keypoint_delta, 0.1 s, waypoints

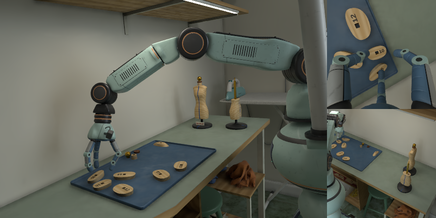R -251 338 822, -13 96 -24, -99 -13 2, 64, tips 0 -40 146, 35 20 147, -35 20 147. Base. Camera 419, -2 19 98, 100 9 0

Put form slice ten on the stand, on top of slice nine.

R499506498495498500504499501t500500500i500500500m500500500 B500500500
